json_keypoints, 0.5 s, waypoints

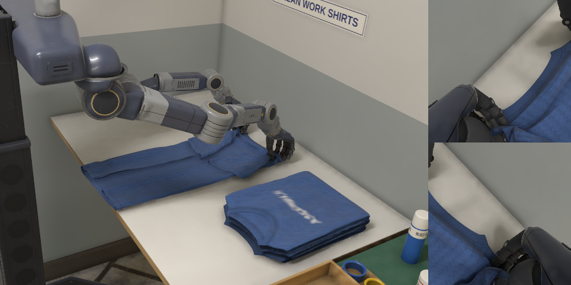R 734 -126 820, 0 0 -100, 98 21 0, 9, tips 15 36 123, 22 59 126, 4 60 125, -13 64 123, -30 65 111. L 729 88 819, 0 0 -100, -98 21 0, 9, tips 16 -37 123, 20 -60 126, 5 -62 126, -14 -62 123, -30 -64 111. Base. Camera -320 -1288 1692, 50 73 -47, 84 -53 7
{"right": {"points": [734.2, -125.5, 939.8, 720.1, -128.7, 819.8, 748.4, -122.7, 819.8], "thumb": [15.3, 35.9, 123.1], "index": [21.6, 59.1, 125.9], "middle": [4.0, 60.4, 125.2], "ring": [-13.4, 63.6, 122.8], "little": [-29.8, 65.4, 111.1]}, "left": {"points": [728.3, 88.1, 939.5, 714.4, 90.9, 819.4, 743.0, 84.8, 819.5], "thumb": [15.7, -36.9, 122.8], "index": [20.3, -60.3, 126.0], "middle": [5.0, -62.1, 125.9], "ring": [-13.7, -62.3, 122.7], "little": [-30.0, -63.9, 110.6]}, "base": [0.0, 0.0, 0.000]}

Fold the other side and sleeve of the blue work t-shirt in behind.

{"right": {"points": [738.1, -124.8, 937.8, 703.0, -132.4, 817.8, 773.2, -117.5, 817.8], "thumb": [14.7, 8.9, 123.5], "index": [21.1, 76.3, 125.4], "middle": [4.0, 76.4, 125.2], "ring": [-12.4, 76.9, 121.5], "little": [-27.9, 78.8, 109.3]}, "left": {"points": [731.5, 87.6, 938.4, 695.9, 95.0, 818.2, 768.2, 79.5, 818.5], "thumb": [14.7, -7.3, 123.3], "index": [20.9, -76.8, 124.9], "middle": [4.0, -77.1, 124.9], "ring": [-12.4, -76.9, 121.8], "little": [-27.0, -78.6, 109.1]}}
